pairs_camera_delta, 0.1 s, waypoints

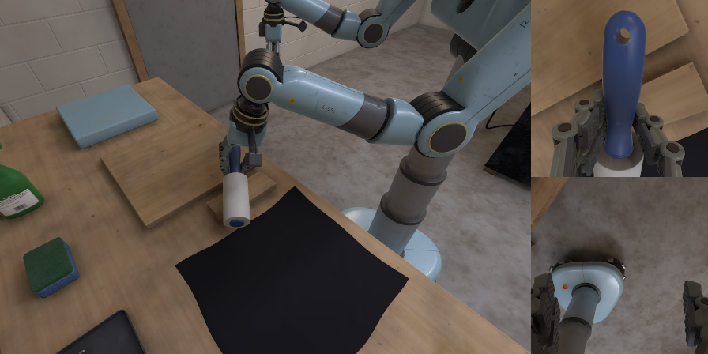R 29 -385 960, 2 71 70, 8 -70 71, 104. L -70 -18 607, -27 63 73, 95 8 29, 21. Camera 1388, -2 -71 -70

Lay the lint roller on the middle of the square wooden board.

R: position x=+0 y=+0 z=+0 rotation rx=-0.1 ry=+0.0 rz=+0.0 | L: position x=-80 y=-48 z=+51 rotation rx=-5.0 ry=+5.4 rz=+21.1 grip=-21
